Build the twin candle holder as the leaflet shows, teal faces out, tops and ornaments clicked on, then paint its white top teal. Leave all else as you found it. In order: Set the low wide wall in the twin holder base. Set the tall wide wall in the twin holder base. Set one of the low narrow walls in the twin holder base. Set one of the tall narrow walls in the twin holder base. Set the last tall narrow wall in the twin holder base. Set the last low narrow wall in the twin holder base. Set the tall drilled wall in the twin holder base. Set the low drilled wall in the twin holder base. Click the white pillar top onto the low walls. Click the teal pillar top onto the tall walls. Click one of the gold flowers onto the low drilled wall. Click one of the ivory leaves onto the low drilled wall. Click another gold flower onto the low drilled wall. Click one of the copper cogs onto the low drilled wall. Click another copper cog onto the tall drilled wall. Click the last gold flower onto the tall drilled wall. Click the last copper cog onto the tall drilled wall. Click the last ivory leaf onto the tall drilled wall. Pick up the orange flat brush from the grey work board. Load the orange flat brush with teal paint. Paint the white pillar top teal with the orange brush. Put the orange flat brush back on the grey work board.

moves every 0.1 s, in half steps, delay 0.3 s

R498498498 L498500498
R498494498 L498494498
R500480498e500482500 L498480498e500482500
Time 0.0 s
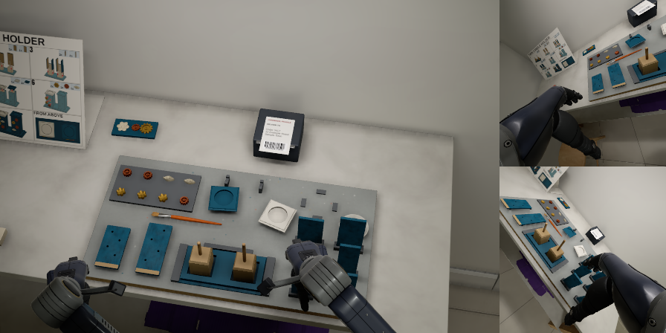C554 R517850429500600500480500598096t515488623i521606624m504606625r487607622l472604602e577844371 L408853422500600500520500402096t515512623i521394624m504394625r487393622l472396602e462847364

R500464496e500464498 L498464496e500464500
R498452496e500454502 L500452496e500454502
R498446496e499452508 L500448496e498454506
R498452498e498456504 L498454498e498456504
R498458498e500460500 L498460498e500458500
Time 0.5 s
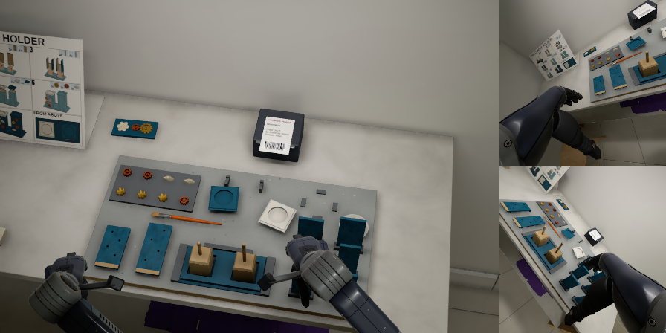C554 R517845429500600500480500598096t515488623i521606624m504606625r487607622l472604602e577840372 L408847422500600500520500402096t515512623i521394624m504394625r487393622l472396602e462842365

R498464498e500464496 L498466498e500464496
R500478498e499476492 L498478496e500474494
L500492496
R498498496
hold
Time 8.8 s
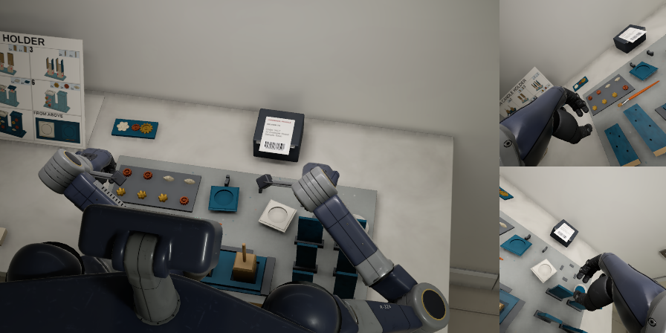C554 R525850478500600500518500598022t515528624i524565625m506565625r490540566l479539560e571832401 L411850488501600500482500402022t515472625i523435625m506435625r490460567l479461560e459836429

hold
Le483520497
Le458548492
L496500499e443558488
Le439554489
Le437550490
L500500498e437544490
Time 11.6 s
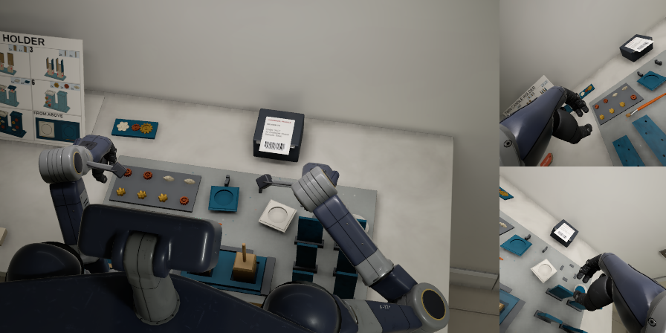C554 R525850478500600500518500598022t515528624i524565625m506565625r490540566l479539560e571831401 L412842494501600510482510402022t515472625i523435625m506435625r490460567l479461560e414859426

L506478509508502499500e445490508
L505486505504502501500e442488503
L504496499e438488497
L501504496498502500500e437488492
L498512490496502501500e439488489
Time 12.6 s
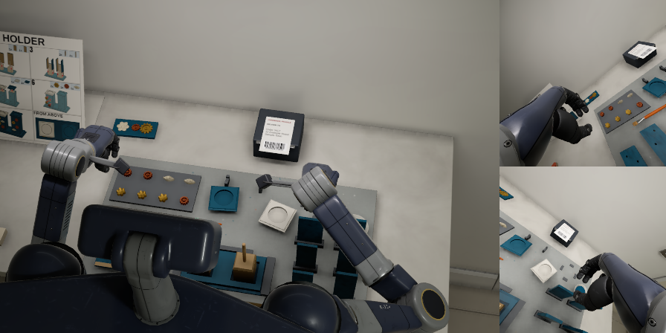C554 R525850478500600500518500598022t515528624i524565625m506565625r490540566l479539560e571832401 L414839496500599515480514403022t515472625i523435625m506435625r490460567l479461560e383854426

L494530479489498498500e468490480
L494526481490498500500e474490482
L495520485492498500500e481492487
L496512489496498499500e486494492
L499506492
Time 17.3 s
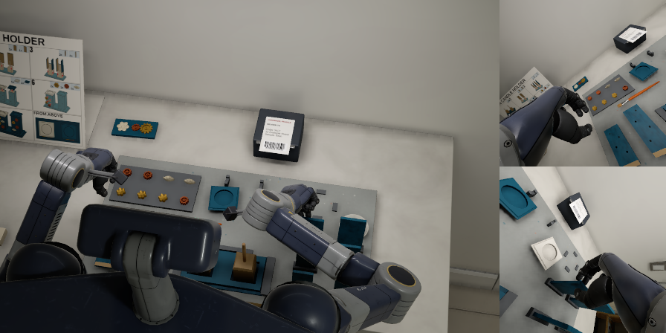C554 R522875481542591492518500598013t515533624i524561625m506560625r490540566l479539560e561835413 L412851489501600499483500402022t515472625i523435625m506435625r490460567l479461560e368849418

Rt500504500i500495500m500495500
Rt500499500i500495500m500499499
Rt500507498i499497499m500496498r500500499l500500499
Rt502518493i498494497m500492495r500500497l500500497
Rt503528488i497490495m499488494l501500497
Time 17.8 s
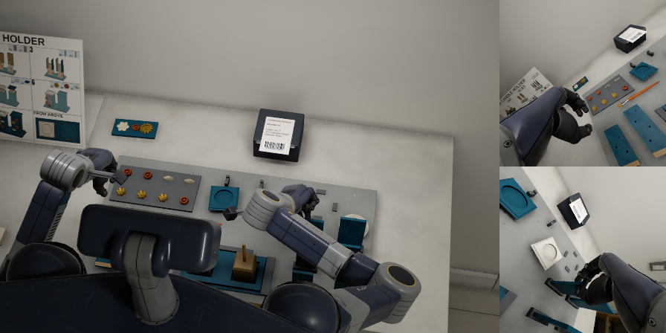C554 R522875481542591492518500598004t515536625i524554626m506554626r490540566l479539560e561835413 L411851489501600499483500402022t515472625i523435625m506435625r490460567l479461560e368849418

Rt503528487i497488494m499487493r500500497
Ri497487494r500500497l501501497
hold
Ri497488495m496487493r500500497
Rt503527488r500500497l500500498
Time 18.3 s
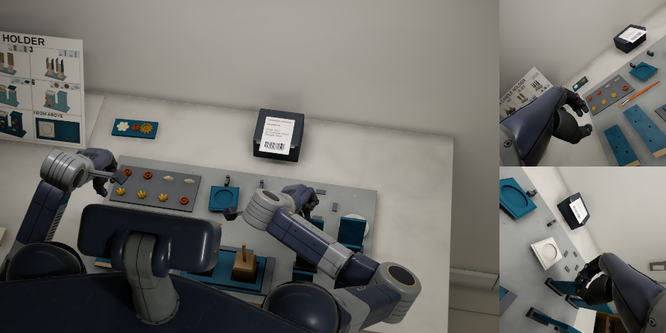C554 R522875481542591492518500598000t515538624i524553625m508553625r490540563l479539557e561835413 L412851489501600499483500402022t515472625i523435625m506435625r490460567l479461560e368849418

hold
Rr500501497l500501498
R502498498
hold
Rr500501499l500501498
hold
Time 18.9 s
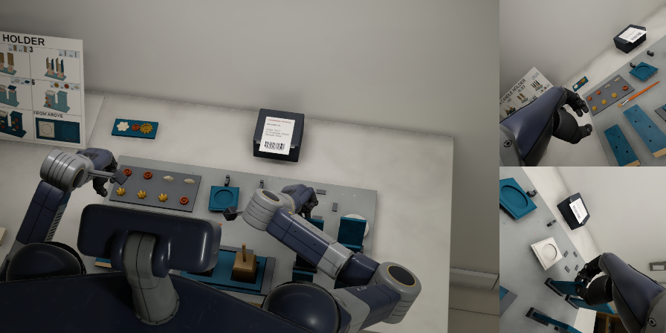C554 R522875481542591492517500598000t515538624i525553625m506553625r490541558l479541553e561835413 L412851489501600499483500402022t515472625i523435625m506435625r490460567l479461560e368849418

hold
Rr499501499l501498502
hold
hold
Rl501498502
Rl502498502
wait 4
R502482498
R502466498e506484511
R500464498e507482513
R500470498
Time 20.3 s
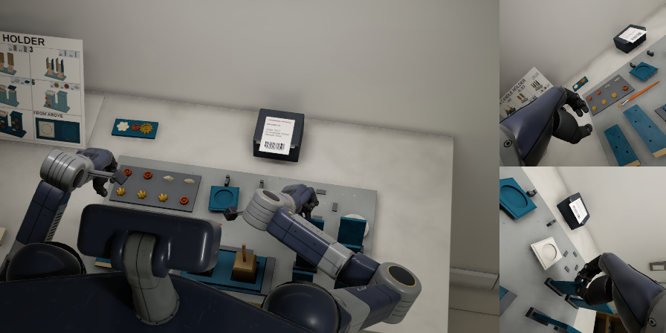C554 R522875481542591492518501598000t515538624i525553625m506553625r490542556l480538554e561835413 L412851489501600499483500402022t515472625i523435625m506435625r490460567l479461560e368849418

R500482498
hold
hold
hold
R497496496502490500500
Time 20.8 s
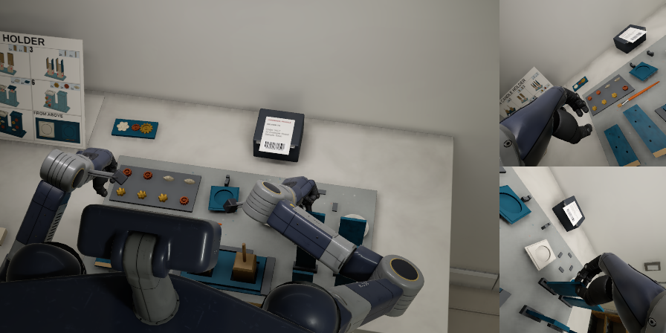C554 R522868481542591492517500598000t515538624i525554625m506553625r490542556l480538554e562832416 L412851489501600499483500402022t515472625i523435625m506435625r490460567l479461560e368850418

R493492495502480500500
R491488496502472502500
R489488494502466502500
R487488494502464500500
R483490495500462500500e525484479
R483492495500462502500e526482477
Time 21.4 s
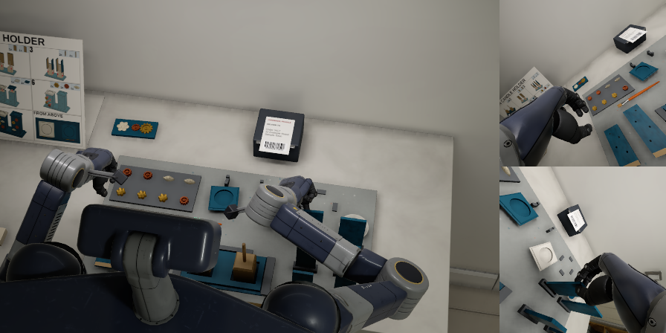C554 R521866481542591499504499600000t515538624i525554625m506553625r490542556l480538554e564831413 L411851489501600499483500402022t515472625i523435625m506435625r490460567l479461560e368850418

R482494493502462502500e524484475
R482494493502462502500
R483494495502462502500
R481496495502462502500
R481496495502464502500
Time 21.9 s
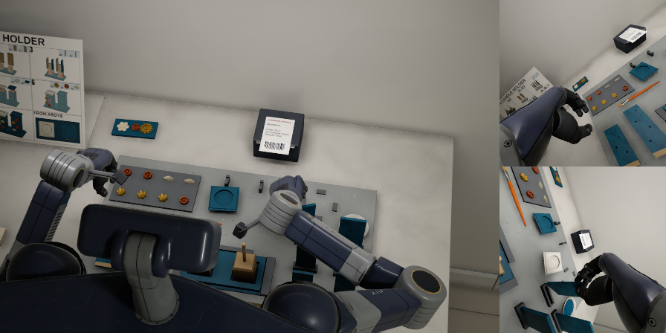C554 R516864480539591515469498595000t515538624i525554625m506553625r490542556l480538554e571827407 L412851489501600499483500402022t515472625i523435625m506435625r490460567l479461560e368849418

R483496495502464502500
R483496495500462502500
R483498495500462500500e523462492
R483498495502462500500
R483498495502462502500
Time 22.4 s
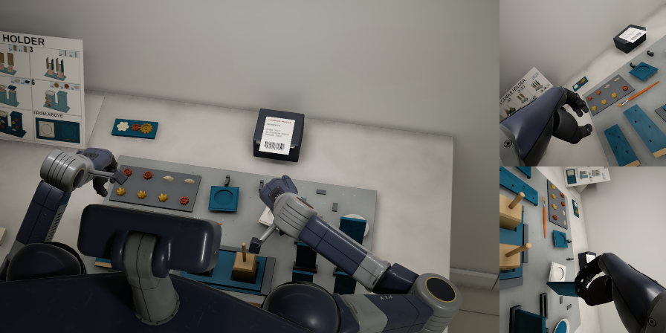C554 R511863480531591529438496578000t515538624i525554625m506553625r490542556l480538554e576823401 L412851489501600499483500402022t515472625i523435625m506435625r490460567l479461560e368849418

R483496495502462502500
R483498495500462502500
R483498495500462502500
R483498497502462502500
R483498497502462500500
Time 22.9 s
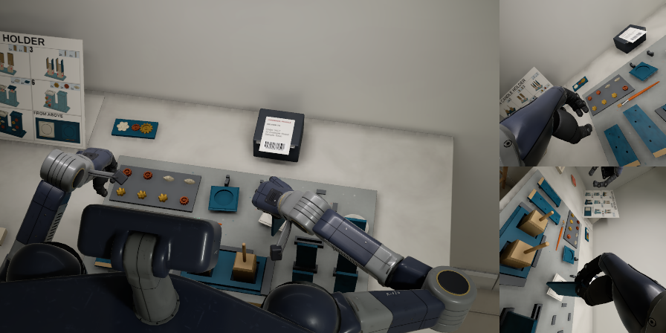C554 R506863480518590539414495550000t515538624i525554625m506553625r490542556l480538554e581812400 L412851489501600499483500402022t515472625i523435625m506435625r490460567l479461560e368849418

R483498495502462500500
R481498495502462502500
R481498495502462502500
R483498495502460502500
R483498497502460500500
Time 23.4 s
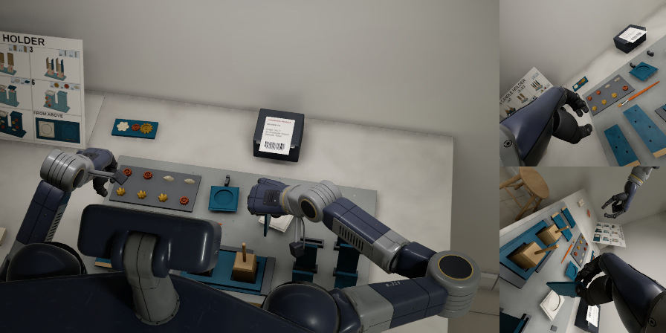C554 R501862479502590544402494517000t515538624i525554625m506553625r490542556l480538554e581806403 L412851489501600499483500402022t515472625i523435625m506435625r490460567l479461560e368849418

R481500497502462500500e481518528
R481500497500462500500e481512530
R483500497502462500500e478512533
R483500497502462502500e478508533
R483498497502462502500
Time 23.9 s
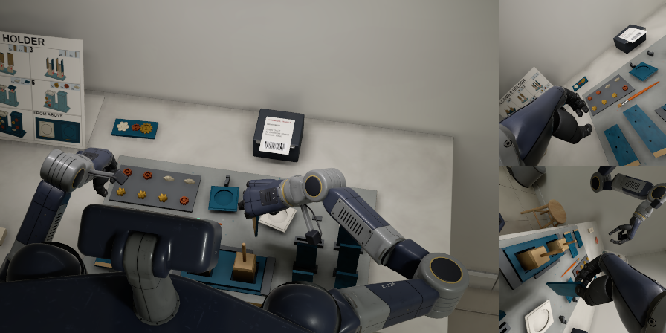C554 R495862479485589543402493480000t515538624i525554625m506553625r490542556l480538554e577813407 L412851489501600499483500402022t515472625i523435625m506435625r490460567l479461560e368850418

R481498497502462500500
R481500497502462500500
R481500497500464500500
R483500497500464500500e467492543
R483500497502462500500e465490543
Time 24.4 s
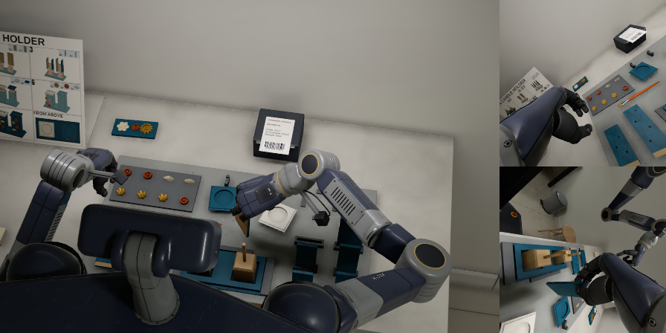C554 R490862478470588537416493446000t515538624i525554625m506553625r490542556l480538554e571815416 L412850489501600499483500402022t515472625i523435625m506435625r490460567l479461560e368849417

R483502497502462500500e461492542
R481500497502462500500e459490540
R481500497502462500500e455490541
R481500497502462500500e454492537
R481500497502464502500e452490538
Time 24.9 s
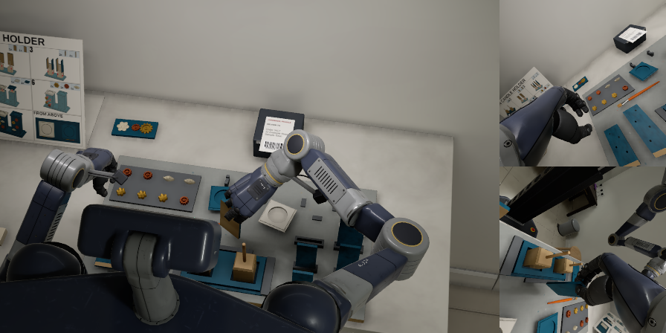C554 R484863478458588524441494420000t515538624i525554625m506553625r490542556l480538554e562814427 L412850489501600499483500402022t515472625i523435625m506435625r490460567l479461560e368850418

R481500497502464502500e450488536
R480502494502464500500e447490534
R467508486502474500500e458496524
R455512478500488500500
R467516476500496500500
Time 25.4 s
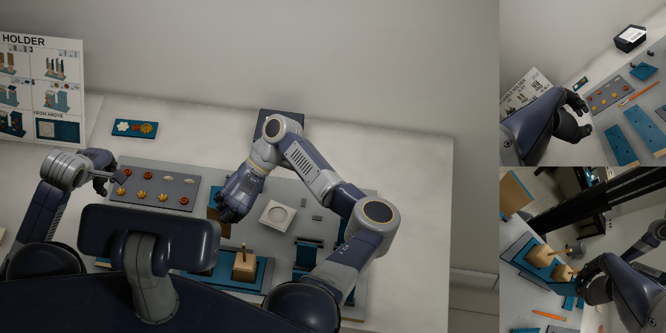C554 R479863477451587509473495404000t515538624i525554625m506553625r490542556l480538554e550811437 L411850489501600499483500402022t515472625i523435625m506435625r490460567l479461560e368849417

R484518481
R495522485
R500522488
R500514492
hold
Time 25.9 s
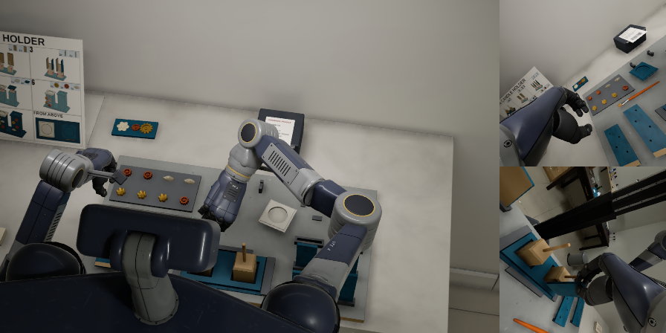C554 R470867472450587503485496401000t515538624i525554625m506553625r490542556l480538554e543813440 L411851489501600499483500402022t515472625i523435625m506435625r490460567l479461560e368850418

hold
hold
R503500493500498500500
R504502489498496500500
R504504491
R501506496
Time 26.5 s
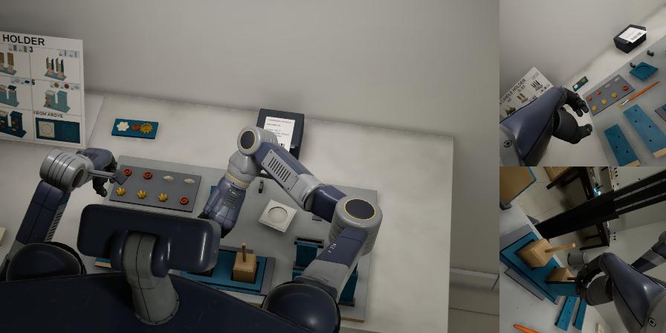C554 R470870471450587504485496401000t515538624i525554625m506553625r490542556l480538554e544815439 L411851489501600499483500402022t515472625i523435625m506435625r490460567l479461560e368850418

R502506498
R502506498
R506504497
R507500497
R504498499499500496500
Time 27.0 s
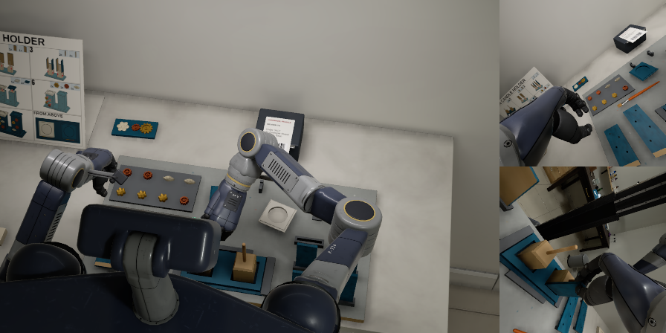C554 R470871470450587502487495401000t515538624i525554625m506553625r490542556l480538554e543816439 L411851489501600499483500402022t515472625i523435625m506435625r490460567l479461560e368850418

R496498501499500492500
R492500500498500490500
R492500500500500492500
R494500499501500494500e487490509
R496502499500500498500e489492506
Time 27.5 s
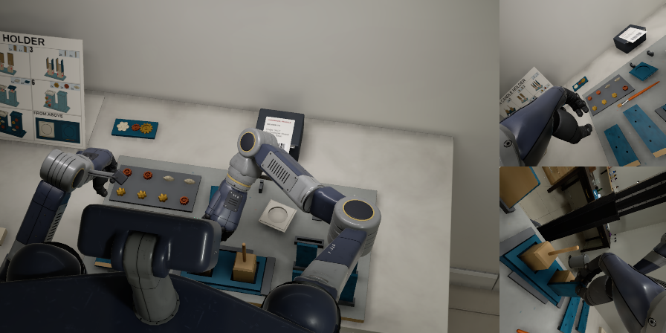C554 R471872470453588501487494401000t515538624i525554625m506553625r490542556l480538554e542816439 L412851489501600499483500402022t515472625i523435625m506435625r490460567l479461560e368850418

R498502498
hold
hold
hold
R499500496502500500500
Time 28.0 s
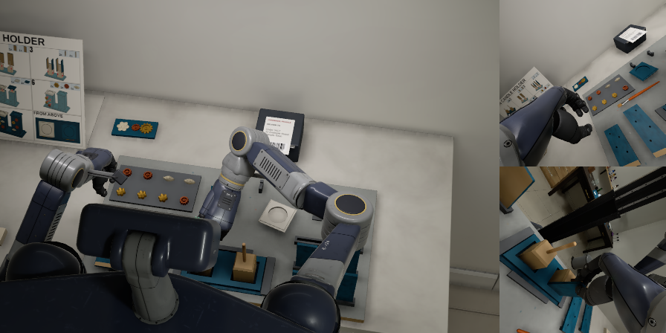C554 R469873470456590501486494401000t515538624i525554625m506553625r490542556l480538554e540814441 L411850489501600499483500402022t515472625i523435625m506435625r490460567l479461560e369849417

R499502494
R501504494502500500500
R501504496502500500500
hold
R502500498
hold
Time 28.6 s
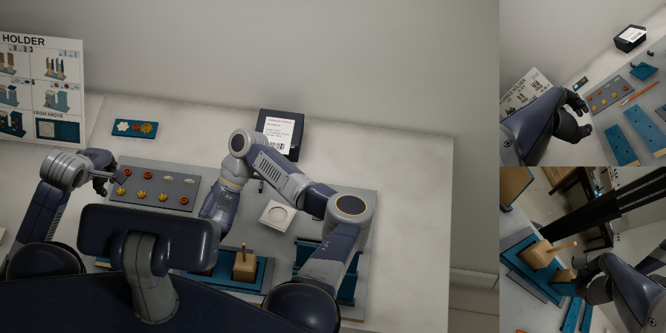C554 R469874470457590502486495401000t515538624i525554625m506553625r490542556l480538554e540814440 L411851489501600499483500402022t515472625i523435625m506435625r490460567l479461560e369849417

hold
Rt502514495i498494498m500493497l500500501
Rt499500500i500499500m500499500l500500501
Rt500498500i500501500m500501500l501500500
Rt500498500i500503500m499503500l501500500
Rt500497499i500504499m500504499
Ri500504500m500504500
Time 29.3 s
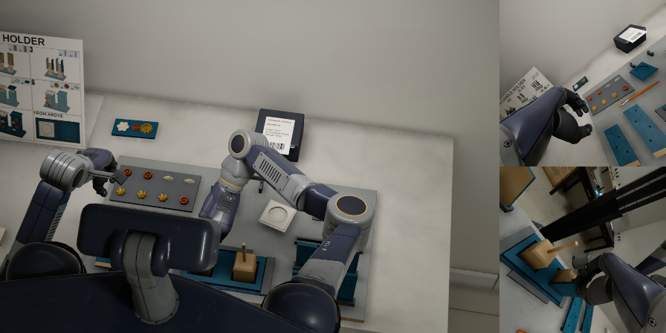C554 R469874470457590502486496401002t515537624i525554626m506554626r490542556l479538554e540814440 L411851489501600499483500402022t515472625i523435625m506435625r490460567l479461560e369849417

Rt500498500i500504500m500504500r500499502l500500501
Rm500503500r500499504l500500502
Ri499502500l500501504
Rr500499507
Rr500499505l500501503
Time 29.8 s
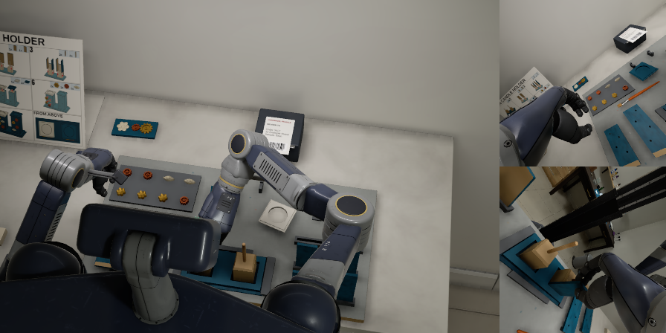C554 R469874470457590502486496401011t515533623i525559625m506559626r490542556l479538554e540814440 L411851489501600499483500402022t515472625i523435625m506435625r490460567l479461560e369849417

Rr500499505
R502492498
R502478498
R502468498
R501470496
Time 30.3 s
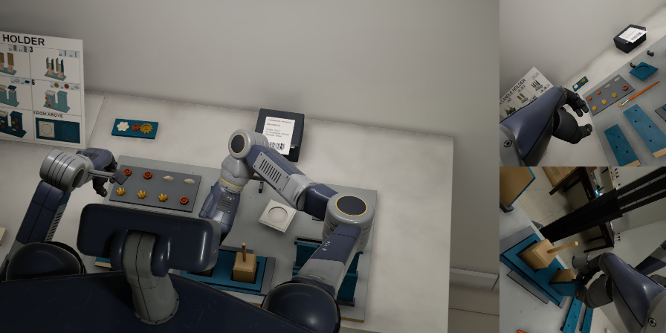C554 R469874470457590502486496401013t515533624i524561625m506561625r490540564l478539559e540814440 L411851489501600499483500402022t515472625i523435625m506435625r490460567l479461560e369849417

R501480496
R502490498
hold
hold
hold
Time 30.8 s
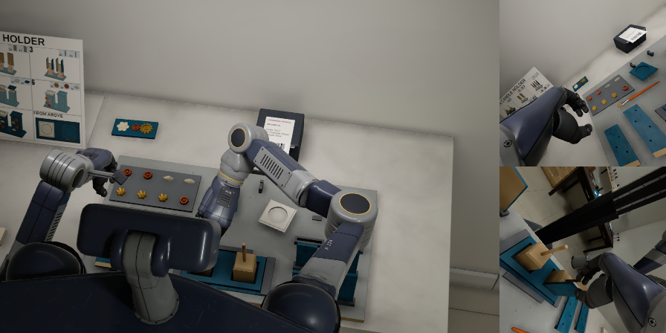C554 R469868470457590502486496401013t515533624i524561625m506561625r490540566l478539559e541812440 L411851489501600499483500402022t515472625i523435625m506435625r490460567l479461560e369849417

R506494497500508500500t500495500i500504500m500505500
R514490497500520500500e530496488
R522486498502528500500
R526482497500534500500
R528484497500538500500
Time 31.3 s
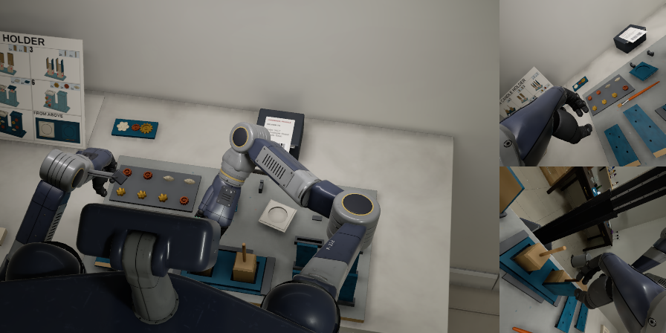C554 R469867470457590504482496402017t515531624i524563625m506563625r490540566l478539559e543812440 L411851489501600499483500402022t515472625i523435625m506435625r490460567l479461560e369849417

R530488496500538500500
R532488498500538500500e550500462
R532490498500538500500e547496460
R532492498500538500500e545502457
R532492498500538500500e541502458
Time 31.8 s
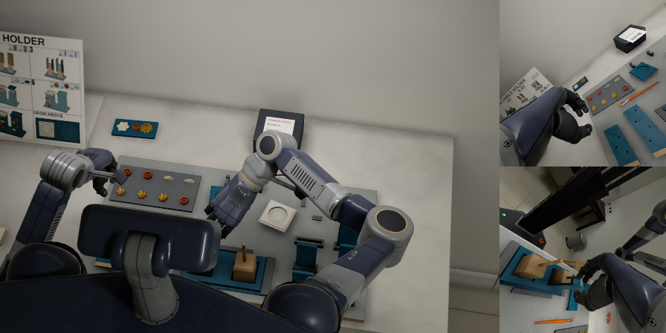C554 R477863470461590518450496413022t515528624i524565625m506566625r490540566l478539559e557813432 L412851489501600499483500402022t515472625i523435625m506435625r490460567l479461560e368850418

R532492498500538500500e537500458
R532492498500536500500e535498457
R530494498500536500500e533496457
R530494498500538500500
R530492498500538500500
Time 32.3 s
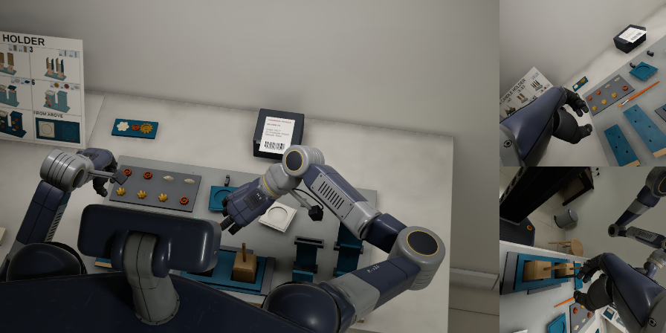C554 R486861471471591531422497437022t515528624i524565625m506566625r490540566l478539559e569812420 L412850489501600499483500402022t515472625i523435625m506435625r490460567l479461560e368850418

R530494498500538498500
R531494500500538498500e524484463
R531494500500538500500e522484463
R531496500500538500500e520482466
R531494500500536500500e518478468
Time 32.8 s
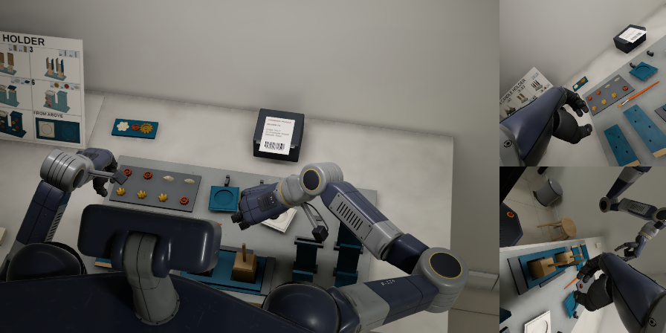C554 R495860472485591538405497469022t515528624i524565625m506566625r490540566l478539559e578811408 L412850489501600499483500402022t515472625i523435625m506435625r490460567l479461560e368850418

R531494500500536500500
R531496500500538498500
R530496498500538498500
R531494500500538500500
R529496501500538500500
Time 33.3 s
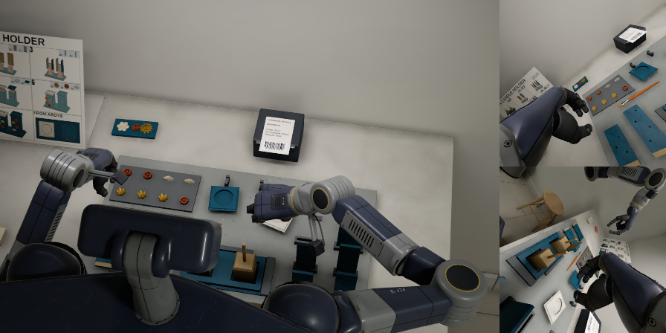C554 R504858473499591541400497504022t515528624i524565625m506566625r490540566l478539559e583805398 L412850489501600499483500402022t515472625i523435625m506435625r490460567l479461560e368849418

R529496501500538500500e506470489
R531496502500538498500e506482489
R531496502500538498500e502506489
R529498503500538500500e502516489
R531498502500540500500
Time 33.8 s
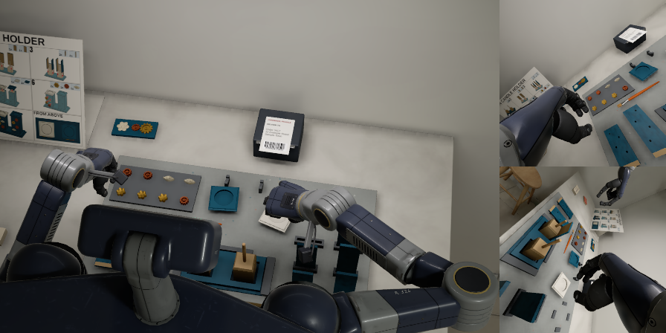C554 R513858473514591538408498539022t515528624i524565625m506566625r490540566l478539559e586797393 L412850489501600499483500402022t515472625i523435625m506435625r490460567l479461560e368849418

R531496502500540498500
R531496502500538498500
R529498503500538500500
R531498502500538500500
R531498502500538498500
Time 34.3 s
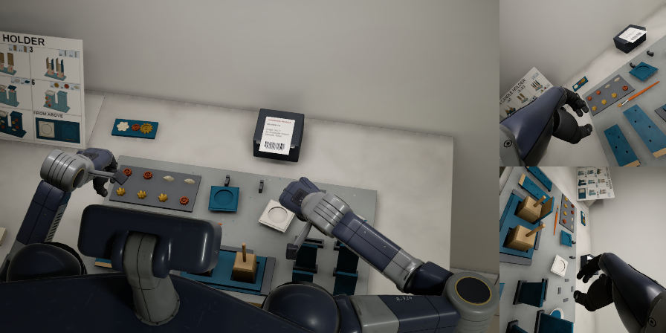C554 R523857474528591530429499570022t515528624i524565625m506566625r490540566l478539559e586802390 L412850489501600499483500402022t515472625i523435625m506435625r490460567l479461560e368850418

R531500502500538498500
R531500502500538498500
R531500502500538498500
R531500504500538498500e492506524
R531502504500538498500e493502526
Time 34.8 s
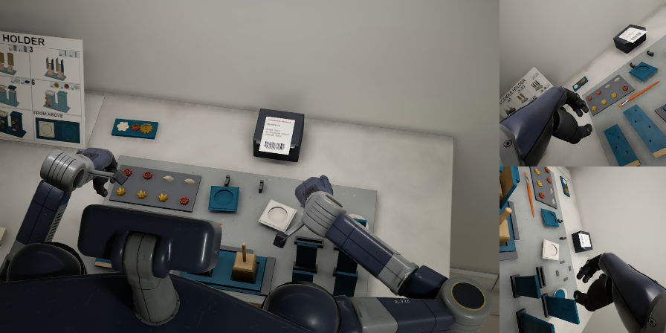C554 R532857475537591518458499591022t515528624i524565625m506566625r490540566l478539559e585808391 L412850489501600499483500402022t515472625i523435625m506435625r490460567l479461560e368849418

R531502502500538498500
R531504502500536498500
R527508503500534498500
R525510501500532498500
R516508501500526500500
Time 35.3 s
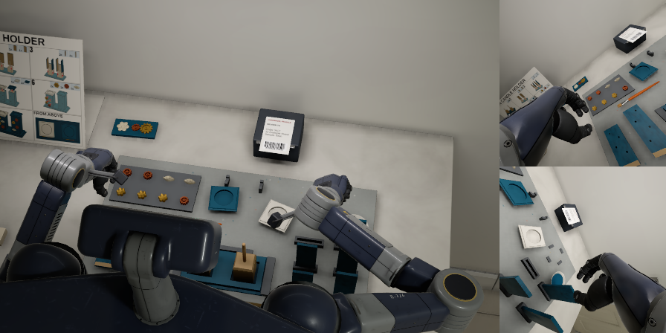C554 R541858476542591503493500600022t515528624i524565625m506566625r490540566l478539559e582811397 L412851489501600499483500402022t515472625i523435625m506435625r490460567l479461560e368850418

R512504500502518500500
R506502499
R502500498500502498500
hold
R500500498500500500500
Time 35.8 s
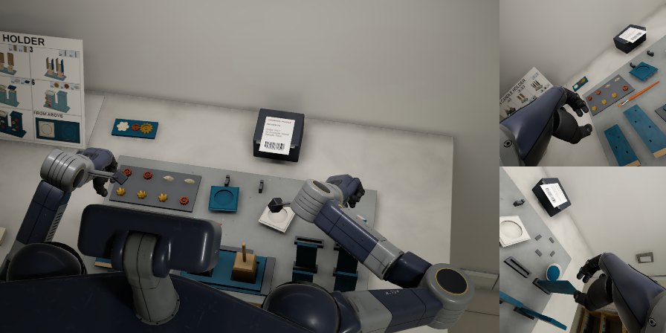C554 R546860477541591493517500598022t515528624i524565625m506566625r490540566l478539559e580814401 L412851489501600499483500402022t515472625i523435625m506435625r490460567l479461560e368850418

hold
hold
R498518498
R498536498e496512499
R498542498
R500536498
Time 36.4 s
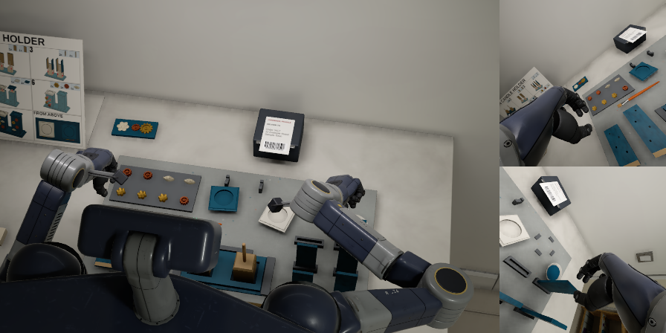C554 R546861477542591493518500598022t515528624i524565625m506566625r490540566l478539559e579815402 L412850489501600499483500402022t515472625i523435625m506435625r490460567l479461560e368850418

R498520498
R500504498
hold
hold
Rt500504500i500495500m500495500
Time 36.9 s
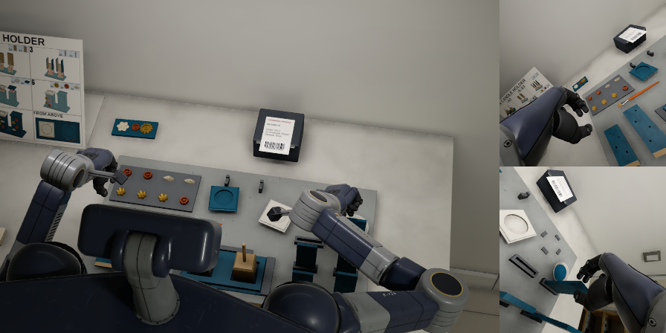C554 R546869477542591493518500598022t515528624i524565625m506566625r490540566l478539559e578818401 L412851489501600499483500402022t515472625i523435625m506435625r490460567l479461560e369849417

hold
Ri500495500m500495500
Rt500503500i500495500m500495500
Rt500503500i500495500m500495500
Ri500495500m500495500
Rt500503501i500495500m500495500
Rt500503501i500495500m500495500
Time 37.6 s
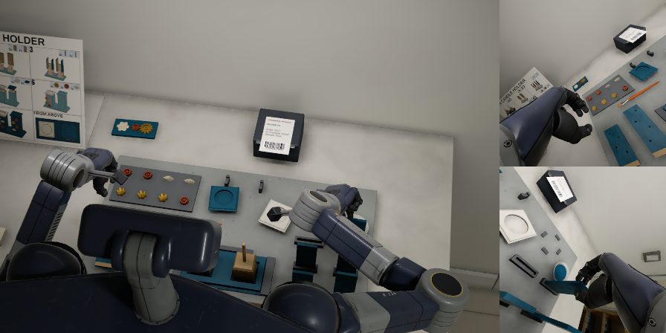C554 R546869477542591493518500598011t515533624i524558626m506559625r490540566l478539559e578818401 L412851489501600499483500402022t515472625i523435625m506435625r490460567l479461560e369849417

R500500498t500504500m500495500
Rt501510497i499495498m500496498r500500499l501500499
Rt502521492i497491496m500492495r500500497l501501498
Rt504529486i496488493m499489492l501501497
Rt503527487i496487494r500500497
